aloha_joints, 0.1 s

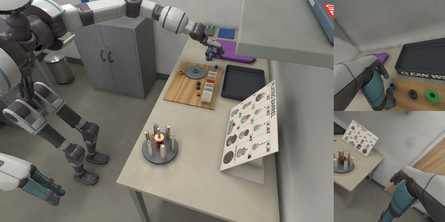R joints 26 66 36 129 72 -98 23, 515 -496 340, 0 0 -100, 100 0 0, 119, tips 21 -14 152, 30 130 154, 6 130 155. L joints 117 58 -113 61 71 -35 59, 909 663 86, 15 -9 -98, -80 -59 -7, 18, tips 24 -31 133, 26 -86 135, 9 -54 93. Torso joints 444. Base. Camera 915 -585 844, -20 65 -73, 96 27 -2
[2.039, 1.016, -1.964, 1.062, 1.241, -0.616, 1.034, 0.16, 0.024, -0.031, 0.133, 0.026, -0.086, 0.135, 0.009, -0.054, 0.093, 0.453, 1.150, 0.622, 2.248, 1.262, -1.713, 0.400, 1.00, 0.021, -0.014, 0.152, 0.030, 0.130, 0.154, 0.006, 0.130, 0.155, 0.444, 0.000, 0.000, 0.000]

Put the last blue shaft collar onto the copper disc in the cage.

[1.982, 0.993, -1.951, 0.996, 1.250, -0.562, 1.024, 0.16, 0.024, -0.031, 0.133, 0.026, -0.085, 0.135, 0.009, -0.054, 0.093, 0.452, 1.148, 0.625, 2.248, 1.263, -1.715, 0.399, 1.00, 0.021, -0.014, 0.152, 0.030, 0.130, 0.154, 0.006, 0.130, 0.155, 0.444, 0.000, 0.000, 0.000]
